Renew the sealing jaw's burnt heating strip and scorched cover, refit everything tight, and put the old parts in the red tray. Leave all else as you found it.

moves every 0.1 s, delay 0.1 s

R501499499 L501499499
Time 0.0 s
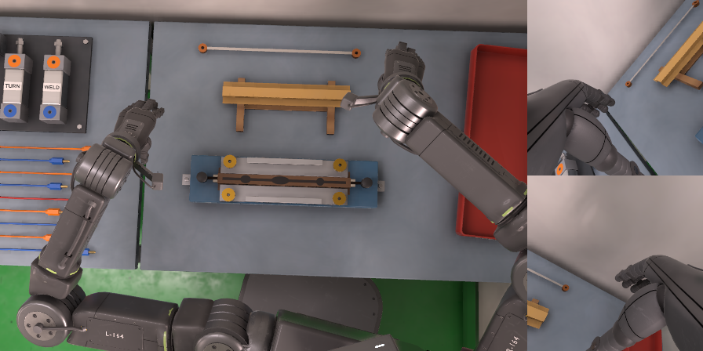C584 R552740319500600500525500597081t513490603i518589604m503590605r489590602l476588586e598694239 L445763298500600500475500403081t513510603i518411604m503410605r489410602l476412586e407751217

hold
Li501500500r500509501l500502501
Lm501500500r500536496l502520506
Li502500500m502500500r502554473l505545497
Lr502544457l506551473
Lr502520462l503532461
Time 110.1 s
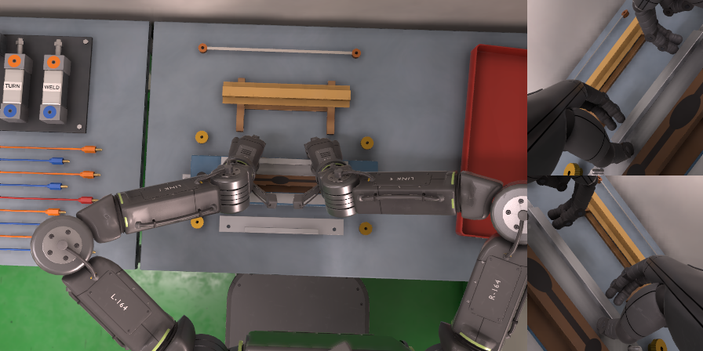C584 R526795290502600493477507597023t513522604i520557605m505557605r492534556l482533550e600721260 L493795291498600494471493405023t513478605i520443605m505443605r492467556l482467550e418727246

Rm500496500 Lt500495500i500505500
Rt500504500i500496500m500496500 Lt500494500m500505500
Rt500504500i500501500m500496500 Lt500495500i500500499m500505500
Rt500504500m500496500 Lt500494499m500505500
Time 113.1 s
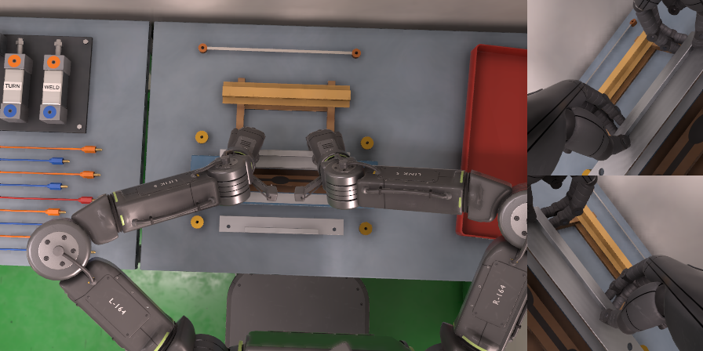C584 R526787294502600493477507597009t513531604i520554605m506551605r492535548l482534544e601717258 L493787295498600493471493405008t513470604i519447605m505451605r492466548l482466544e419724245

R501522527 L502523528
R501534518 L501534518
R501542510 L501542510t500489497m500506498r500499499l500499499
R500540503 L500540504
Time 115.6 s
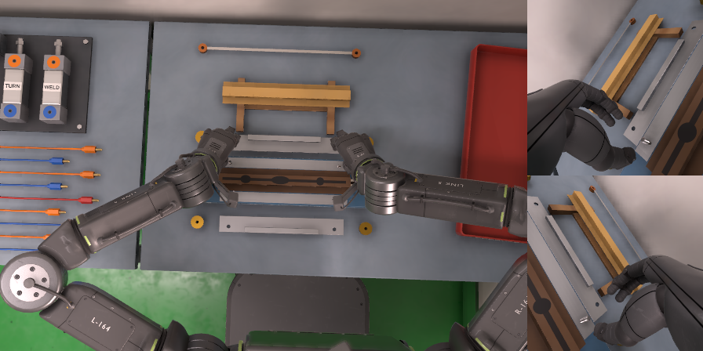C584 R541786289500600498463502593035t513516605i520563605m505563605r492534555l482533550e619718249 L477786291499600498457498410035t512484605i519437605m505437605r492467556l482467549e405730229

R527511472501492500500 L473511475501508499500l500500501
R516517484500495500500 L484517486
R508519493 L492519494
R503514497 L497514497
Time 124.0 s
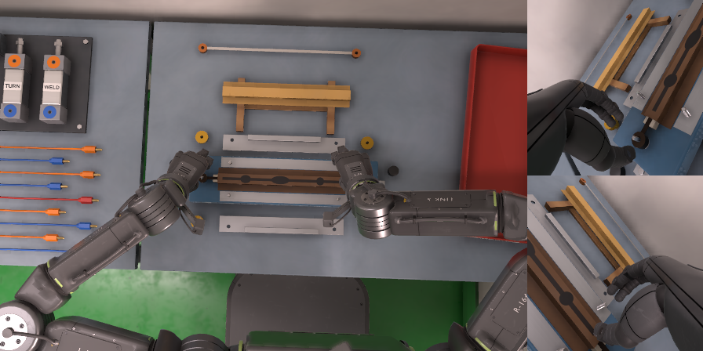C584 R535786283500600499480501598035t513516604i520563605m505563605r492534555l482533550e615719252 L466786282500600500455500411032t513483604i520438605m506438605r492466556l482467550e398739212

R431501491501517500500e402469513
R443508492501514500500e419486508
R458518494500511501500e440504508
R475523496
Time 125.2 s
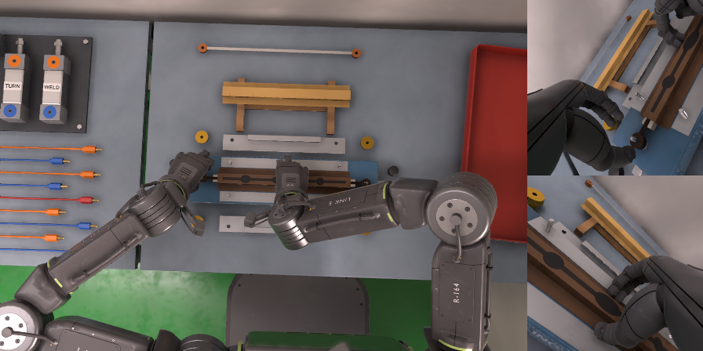C584 R509795280500600500503500600031t513517604i520561605m505561605r492534555l482533550e574713261 L466786281500600500455500411032t513483604i520438605m506438605r492466556l482467550e398739212

Rt500504500i500496500m500495500
Ri500496500m500495500
Rt500503500i500496500m500495500
Rt500503500i500496500m500495500
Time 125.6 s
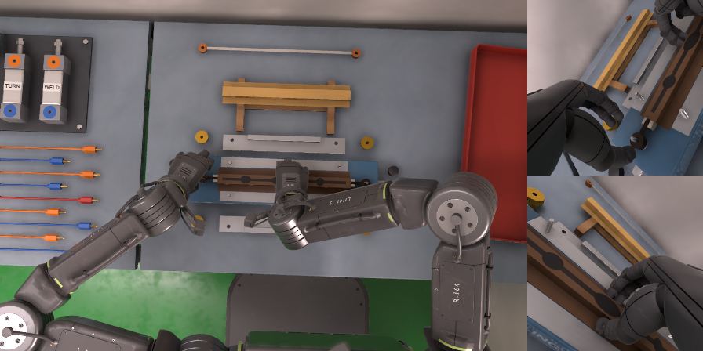C584 R509795280500600500503500600021t513521604i520556605m505555605r492534555l482533550e574713261 L466786281500600500455500411032t513483604i520438605m506438605r492466556l482467550e398739212

Ri500496501m500499500
Rt500499500i500496500
Rt500502500i500500499m500497499
Rt500507498i499498498m500495498r500500499l500500499
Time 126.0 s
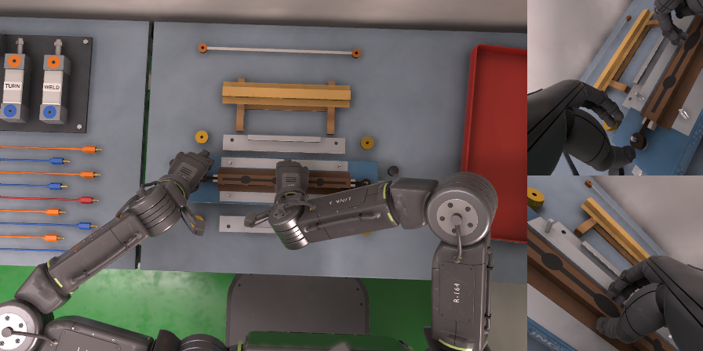C584 R509795280500600500503500600019t513522604i520553606m506554606r492534555l482533550e574713261 L466786281500600500455500411032t513483604i520438605m506438605r492466556l482467550e398739212

Rt501512497i499496498m499493497r500500497l500500498
Ri499495499l501500498
Rl501501498
Rm500493498r500500498l501501498
Rr500500498
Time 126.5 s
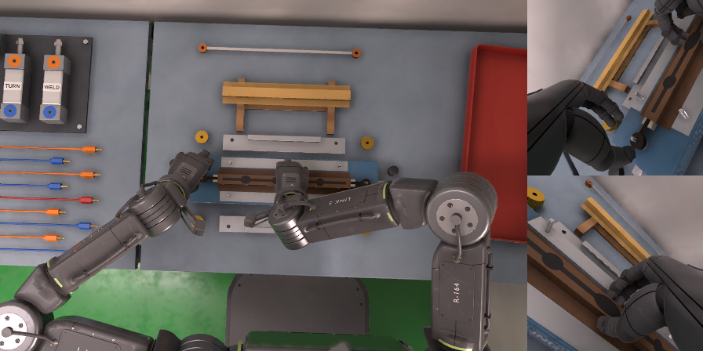C584 R509795280500600500503500600017t513523604i519553605m505553605r492534552l483534547e574713261 L466786281500600500455500411032t513483604i520438605m506438605r492466556l482467550e398739212

Rr500500498l500500498
hold
Rr500500498l500500498
hold
hold
Rr499501498l500501499 L502499499
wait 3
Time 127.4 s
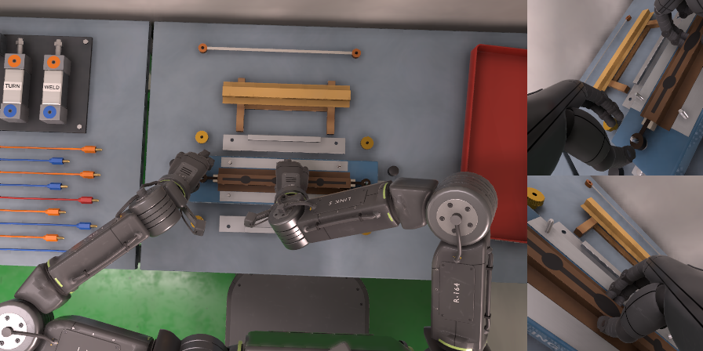C584 R509795280500600500503500600017t513523604i519553605m505553606r491535548l482535543e574713261 L466786281500600500455500411032t513483604i520438605m506438605r492466556l482467550e398739212

R501498499
R501489499r500501499
R503479499
R509473500500498500500
R518473501500494500500
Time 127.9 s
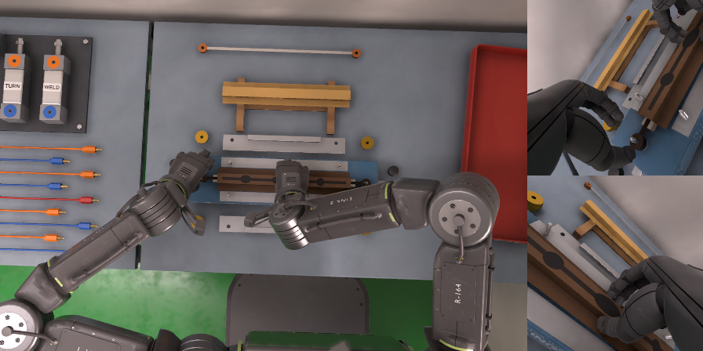C584 R509793280500600500503500600017t513523604i519553605m505553606r491535547l482535543e575712260 L466786281500600500455500411032t513483604i520438605m506438605r492466556l482467550e398739212

R534480504499489500500e546487490
R550489507499484500500e562493486
R562495509498480500500e576499481
R568497509498478500500e582505474
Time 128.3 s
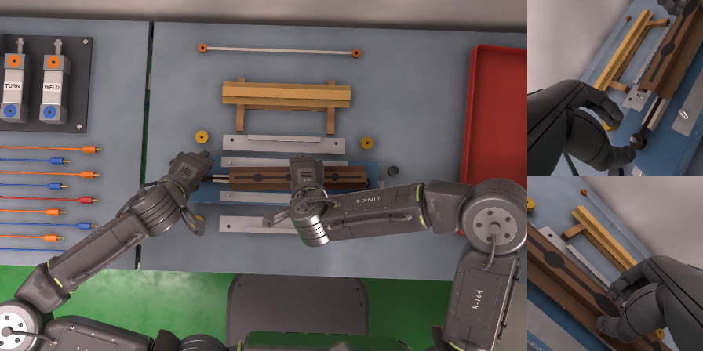C584 R518786282500600499493501600017t513523604i519553605m505552606r491536547l482535543e588708257 L466786281500600500455500411032t513483604i520438605m506438605r492466556l482467550e398739212

R569498509498477499500e581508468
R570498509499477499500e577511461
R570499509499477499500t499511497r500501500e574520457
R570499509499477499500e571534455
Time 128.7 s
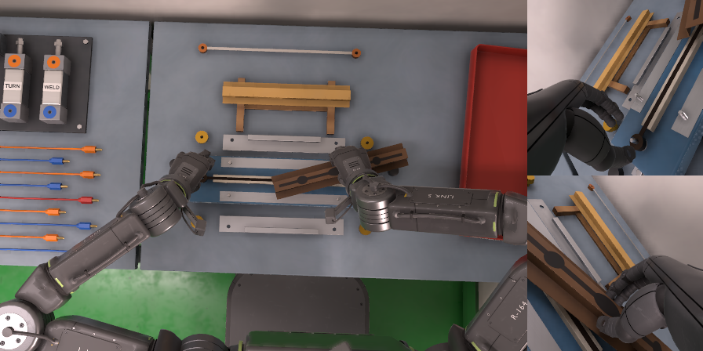C584 R540785285501600497468503595017t513523604i519553605m505552606r491536547l482535543e615710248 L466786281500600500455500411032t513483604i520438605m506438605r492466556l482467550e398739212

R571500510498477499500e564540454
R571502510498477499500
R571502510499477498500
R570503510499476498500
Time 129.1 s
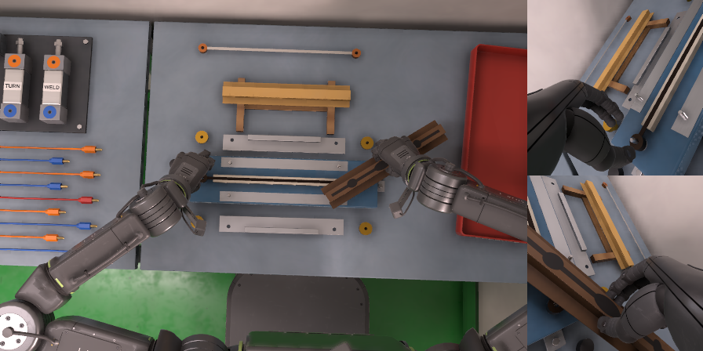C584 R563785289502600495445505583017t512523604i519553605m505552606r492536547l482535543e637721233 L466786281500600500455500411032t513483604i520438605m506438605r492466556l482467550e398739212

R570503510499476498500
R570503510499476498500
R570503509499476498500
R570503509500476498500e506512491
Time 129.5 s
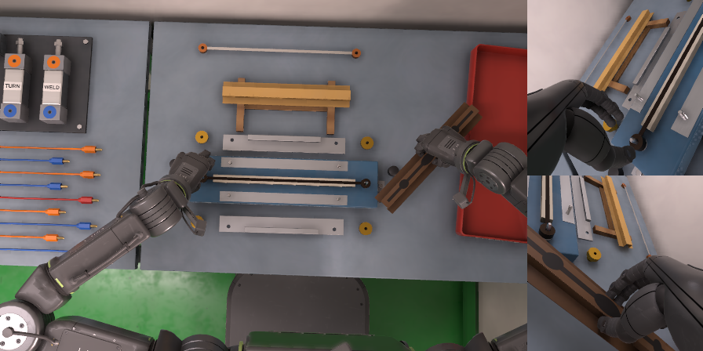C584 R586786292505600494425507566017t512523604i519553605m505552606r492536547l482535543e646730222 L466786281500600500455500411032t513483604i520438605m506438605r492466556l482467550e398739212

R569503509500476498500
R569502509500476498500
R569502509500476497500
R568502509499476497500
